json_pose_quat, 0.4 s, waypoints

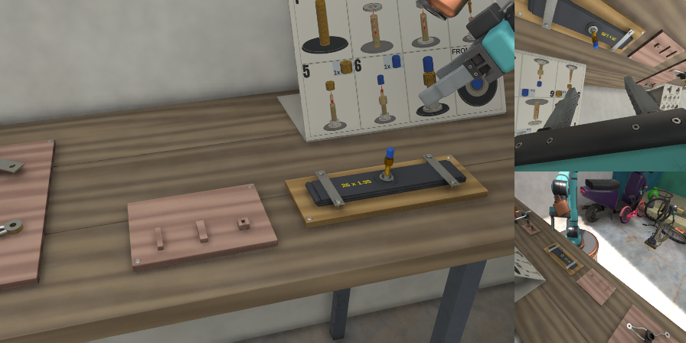R 513 167 199, 63 24 -74, -35 94 0, 70. Camera 151 756 504, 65 -50 -57, -61 -79 -1
{"arm": {"position": [0.513, 0.167, 0.199], "rotation": [0.356, -0.168, 0.917, 0.064], "gripper": 0.070}}

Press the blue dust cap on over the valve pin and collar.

{"arm": {"position": [0.512, 0.166, 0.201], "rotation": [0.355, -0.168, 0.918, 0.064]}}
